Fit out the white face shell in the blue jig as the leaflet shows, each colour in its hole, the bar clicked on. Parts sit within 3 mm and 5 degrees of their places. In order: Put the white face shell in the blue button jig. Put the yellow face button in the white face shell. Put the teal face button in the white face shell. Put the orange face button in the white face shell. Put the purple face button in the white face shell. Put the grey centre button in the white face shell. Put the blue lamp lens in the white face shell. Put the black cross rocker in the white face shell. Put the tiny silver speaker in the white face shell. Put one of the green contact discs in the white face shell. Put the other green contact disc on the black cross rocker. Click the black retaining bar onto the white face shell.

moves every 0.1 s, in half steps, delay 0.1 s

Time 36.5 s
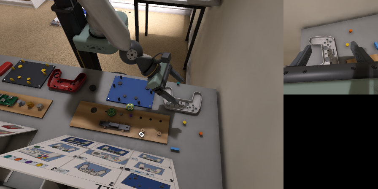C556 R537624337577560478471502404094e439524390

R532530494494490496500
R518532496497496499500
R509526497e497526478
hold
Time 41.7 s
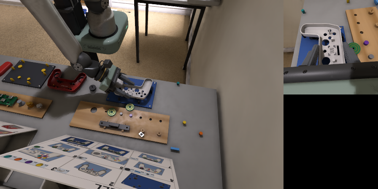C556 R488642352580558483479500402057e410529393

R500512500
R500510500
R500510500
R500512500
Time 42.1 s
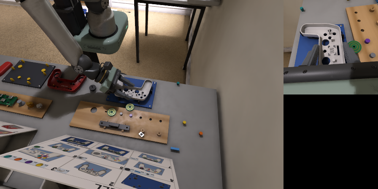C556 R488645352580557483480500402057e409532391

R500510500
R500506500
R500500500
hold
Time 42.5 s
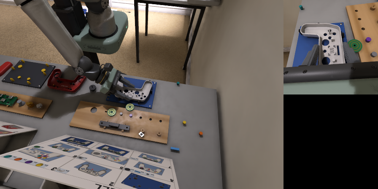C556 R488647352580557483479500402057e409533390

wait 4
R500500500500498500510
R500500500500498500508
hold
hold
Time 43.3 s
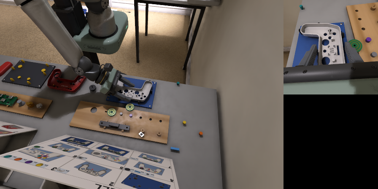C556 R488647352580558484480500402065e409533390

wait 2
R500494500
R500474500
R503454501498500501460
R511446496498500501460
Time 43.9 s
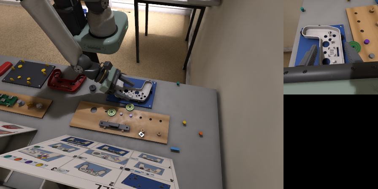C556 R488643352580558484480500402065e410531391

R521452489501498504460
R533470480503492514488
R543486477502486525500
R555496469502484531500
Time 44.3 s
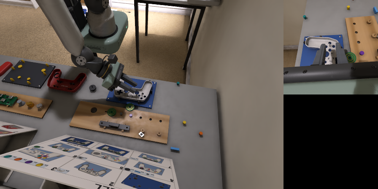C556 R494634349576564488484499401023e420522397

R562500465500484532500
R566502463500484532500
R566500463501484534500
R565500461503484533500
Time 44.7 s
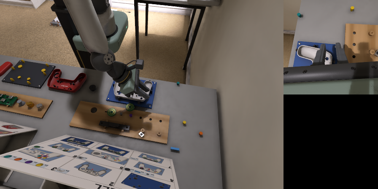C556 R507634341560580497498498400023e441519395

R565502461500484532500
R564504464498484532500
R564504466494484532500
R564504466494484532500
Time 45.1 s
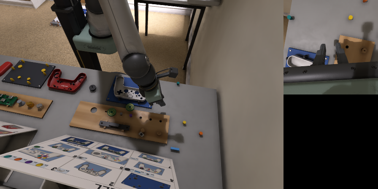C556 R522634333538592503511499401023e463523393

R564504466494482532500
R564504464491482530500
R560506465491484530500
R549510471493486530500e566560489
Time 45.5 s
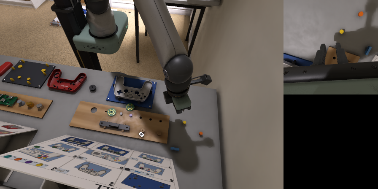C556 R535635325515599502525498403023e483532392

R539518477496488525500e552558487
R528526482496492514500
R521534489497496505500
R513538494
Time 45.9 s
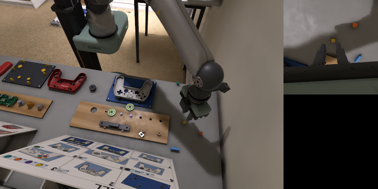C556 R544640320500600500532500405023e495545389

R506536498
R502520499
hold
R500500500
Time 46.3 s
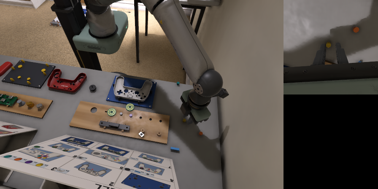C556 R545646319500600499532499405023e497550387

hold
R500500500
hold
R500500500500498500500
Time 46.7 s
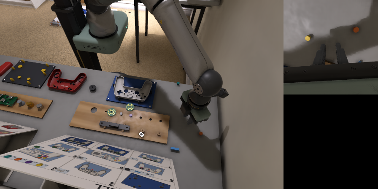C556 R545646319500600499532499405023e497550387

R501502508500492500500
R503502520500482500500
R502502531500474500500
R502504537500468500500
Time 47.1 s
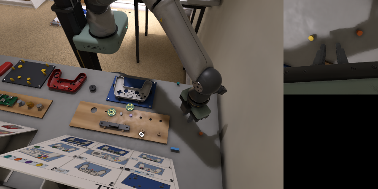C556 R545646322500600499541499409023e497548388

R503506539500464500500
R505506540500462500500
R504506539501464502500
R503506535501468502500
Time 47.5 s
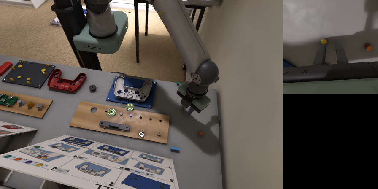C556 R546647331500600499565499424023e496543391

R502512525500478500500
R501516516500488500500
R501516508502494499500
R499514503
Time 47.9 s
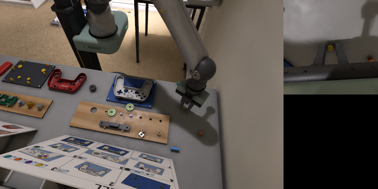C556 R546650336500600499575499434023e496541393

R497508499500500500500
R500502500
hold
R500500500500500500489
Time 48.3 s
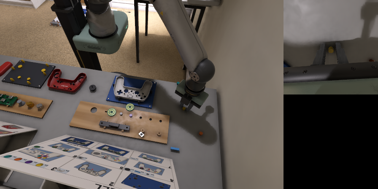C556 R546651336500600500575500434023e496542392

hold
hold
R500500500500500500497
hold
R500500500500500500494
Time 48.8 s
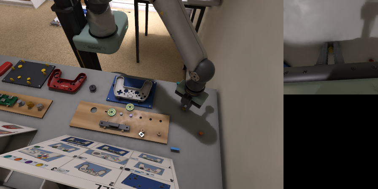C556 R546651336500600499575500434012e496542392

hold
hold
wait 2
R500480500
R500460500
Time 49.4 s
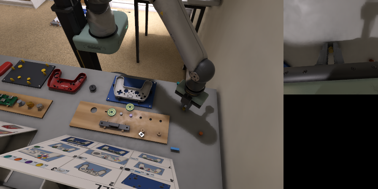C556 R546651336500600500575500434011e496542392

R500446500
R498444501
R491450503500494500500
R481462506500488500500e473474507
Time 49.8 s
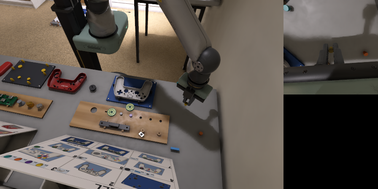C556 R546639336500600499576499435011e494537395

R477478508501478502500
R477488508501468502500
R476496510500462500500
R473496509500462500500
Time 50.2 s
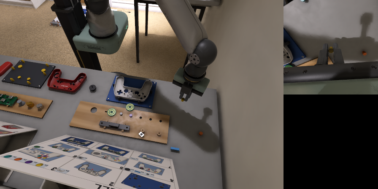C556 R541635338500600499587500451011e489532396

R472500510500464500500
R470500510502464499500
R468500511501462502500
R470500510501462502500
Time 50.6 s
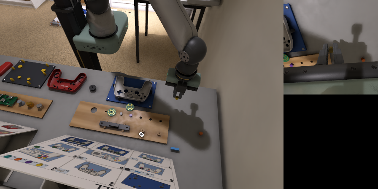C556 R534635340500600500597500478011e483528397

R470500510500464500500
R467500509500464500500
R468500511500464500500
R470500510500462500500
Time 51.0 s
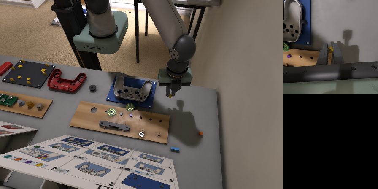C556 R527635343500600499600500506011e477525397

R469500508501462502500
R469500508503464501500
R469500508502464499500e467490496
R469500508500462500500e468490498
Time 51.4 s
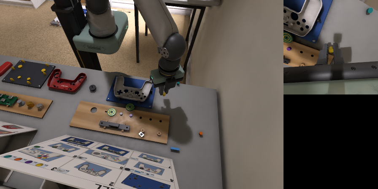C556 R521635344500600500594500534011e472522398

R469500508500462500500
R472500510500464500500
R469500508500464500500
R471500508500464500500
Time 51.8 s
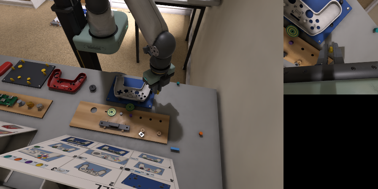C556 R514635346500600500580500559011e465520398

R470500506500464500500
R471500508500462500500
R471502508501462502500
R475502506501464502500
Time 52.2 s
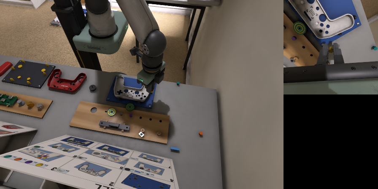C556 R507635348500600500560500580011e460518399

R479502505500466500500
R482508504500468500500
R482526504500480500500
R484542503500492500500
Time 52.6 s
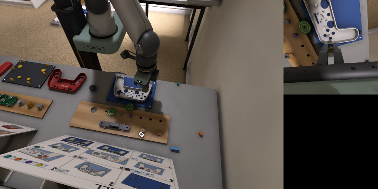C556 R503636349500600500538500592011e456517399

R490546501
R496542501e502518476
R500524500
R500508500
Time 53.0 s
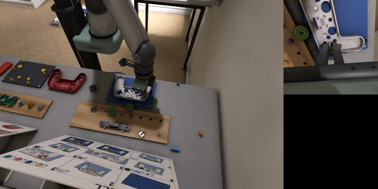C556 R501646350500600500537500593011e457521394

hold
hold
R500500500
R500504500
R498508501
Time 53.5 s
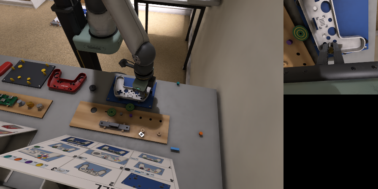C556 R501646350500600500537500593011e457521393

R499510503
R501510502
R502508499
hold
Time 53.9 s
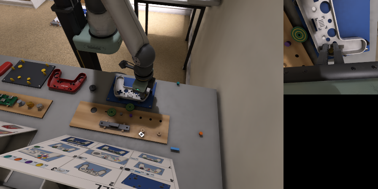C556 R501648350500600500537500593011e457522392

R500500500
hold
R500500500500500500510
R500500500500500500505
hold
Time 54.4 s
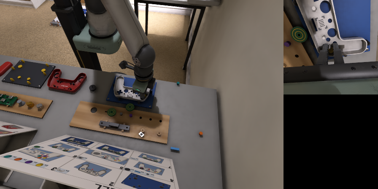C556 R501648350500600500537500593021e457523392

hold
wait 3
R500488500
R500472500
R501458502
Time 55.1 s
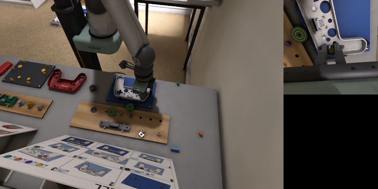C556 R501647350500600500537500593016e457522393

R500450500
R500454500
R500462500
R500478500
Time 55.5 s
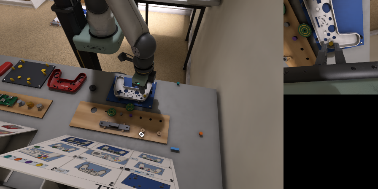C556 R501638350500600499537501593016e455518398

hold
hold
hold
hold
B492500500
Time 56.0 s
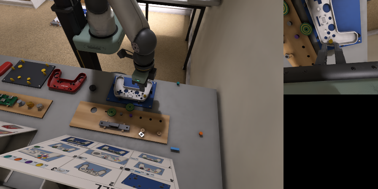C556 R501635350500600500537501593016e454516400

B478500500
B464500500
B459500500
B464500500
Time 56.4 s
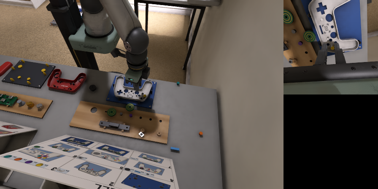C556 R493635351500600500537501593016e446516401

B479500500
hold
hold
hold
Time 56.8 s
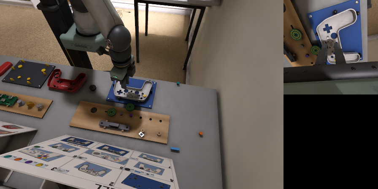C556 R482635354500600500537500593016e436516403

hold
hold
hold
R507500502501492504506
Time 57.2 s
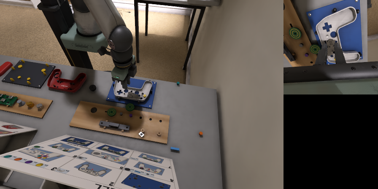C556 R483635353500600500537500593016e436516403

R518500504501484508500
R528500508500478513500
R532500508501474516500
R534500508501470516500
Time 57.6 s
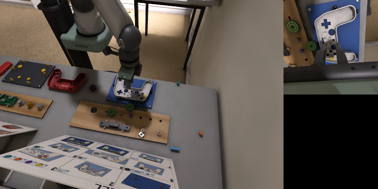C556 R487635355493600500525502597022e440518402

R536500507501468516500
R537498509502468518500
R537498509502470518500
R536498507501470516500
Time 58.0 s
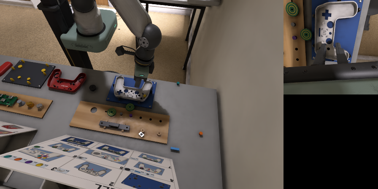C556 R495635356479598498500502600022e448521400

R536500507499468517500
R537500509497468518500
R537500509495470516500
R537498509494470515500
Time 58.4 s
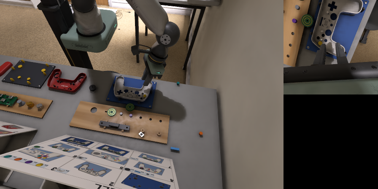C556 R503634358468594491476501597022e457525399

R537500509492468515500
R537500509491468516500e538516506
R537500509491470516500
R537500509492470515500
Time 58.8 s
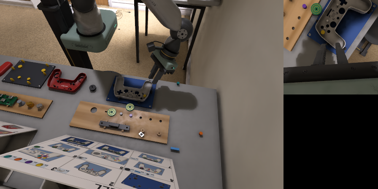C556 R511634360461589477454503589022e465528401

R539498510492468515500
R539498508491468516500
R539500510491470516500
R539500510489470512500
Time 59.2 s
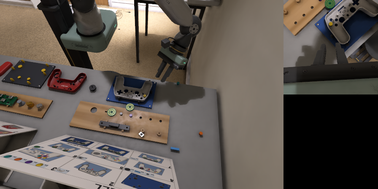C556 R520634362458582462434501575022e474531404

R539498508486468509500
R537500509484468510500
R537502511484470510500
R537500511484468508500
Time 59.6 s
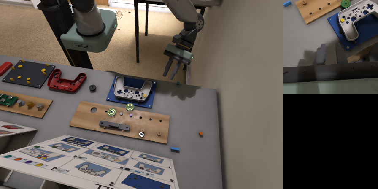C556 R528634364463574444418502557022e480533408

R537500511484468508500
R535502509484468508500e518506515
R532504508485470507500
R527506506485472507500
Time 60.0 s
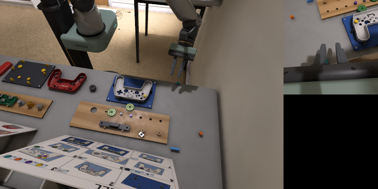C556 R536634366474564428406502535022e486534413

R523510507487474506500
R522520508493484504500
R519530506496492501500
R512536504
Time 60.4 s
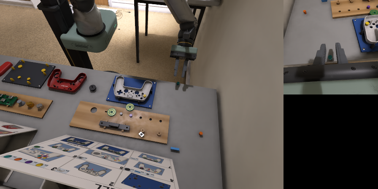C556 R541638367483558420402500521022e489536416

R506536504
R503522501
hold
hold
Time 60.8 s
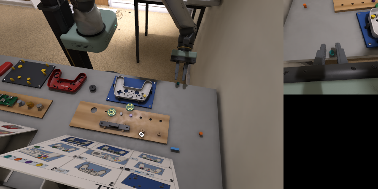C556 R543644368484557420402500520022e493541415

hold
R499516498
R497532499
R499528498
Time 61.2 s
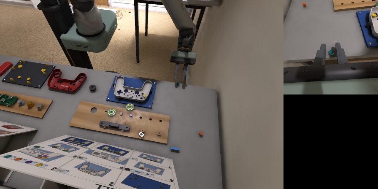C556 R542646368484557420402500520022e494542415

R500516500
hold
R501502502
R501500502500500500489
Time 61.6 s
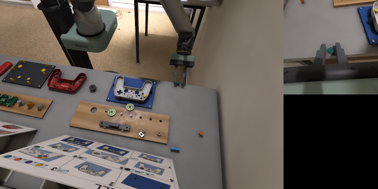C556 R542649368484557420402500520022e496544415

hold
hold
hold
R500500500500500500494
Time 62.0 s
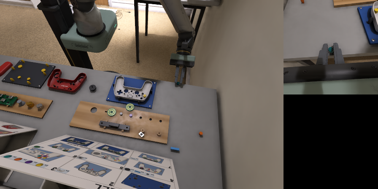C556 R542649368484557420402500520012e496544415

hold
hold
hold
R500482500
R500462500e483476499
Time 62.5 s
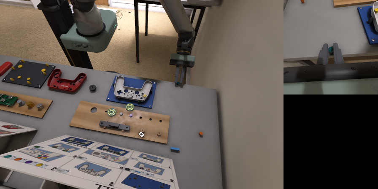C556 R542649368484557420402500520011e496544415

R500448500e477468501
R497446497e475468506
R490448495500504500500e475470506
R480456492500510500500
